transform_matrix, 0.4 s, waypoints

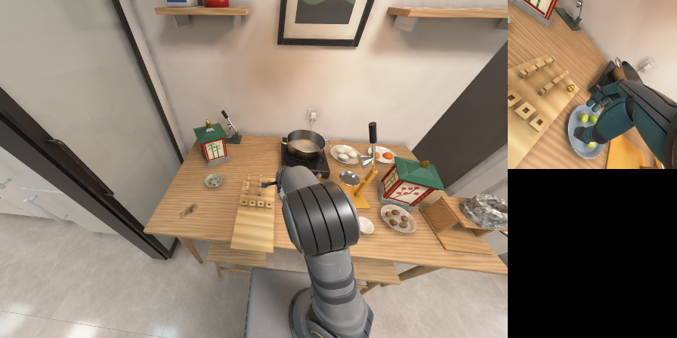R 499 103 189, 0 -1 -100, 100 0 0, 37, tips 13 15 104, 20 64 105, 5 65 105. Base. Head 6 46. Camera 19 167 788, 69 7 -72, 10 -100 0
matrix: 0.002 1.000 -0.001 0.499 1.000 -0.002 -0.007 0.103 -0.007 -0.001 -1.000 0.189; gripper: 0.037; thumb: 0.013 0.015 0.104; index: 0.020 0.064 0.105; middle: 0.005 0.065 0.105
base: 0.000 0.000 0.000
head: 0.099 0.800

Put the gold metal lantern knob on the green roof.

matrix: 0.002 1.000 0.000 0.639 1.000 -0.002 -0.004 0.133 -0.004 0.000 -1.000 0.089
